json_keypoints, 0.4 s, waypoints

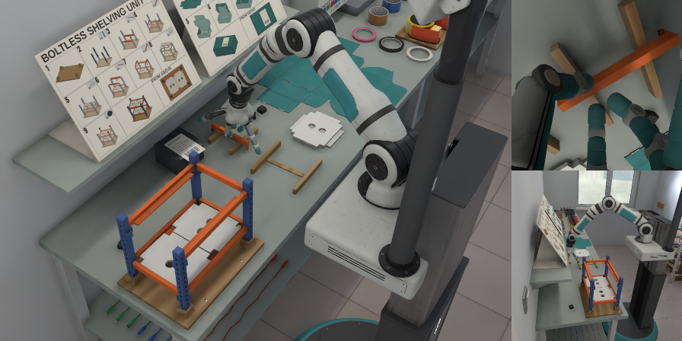R 677 -200 73, 21 -13 -97, 8 -99 14, 21, tips 0 -19 146, 111 -36 131, 11 15 147, -11 15 147, -112 -37 130. Base. Camera -273 1051 1417, 41 -59 -70, -82 -57 1
{"arm": {"points": [651.5, -184.7, 189.7, 675.4, -179.3, 70.4, 678.8, -220.1, 76.4], "thumb": [0.0, -18.7, 146.5], "index": [111.2, -36.1, 130.8], "middle": [11.1, 15.4, 146.6], "ring": [-10.8, 14.8, 146.8], "little": [-112.0, -36.6, 129.9]}, "base": [0.0, 0.0, 0.000]}

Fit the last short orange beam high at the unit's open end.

{"arm": {"points": [658.2, -197.7, 178.7, 687.9, -193.4, 60.6, 685.4, -234.2, 65.7], "thumb": [0.0, -18.1, 146.1], "index": [113.2, -37.1, 129.4], "middle": [10.6, 14.9, 146.1], "ring": [-10.8, 15.0, 146.9], "little": [-113.8, -37.2, 128.0]}, "base": [0.0, -0.2, 0.000]}
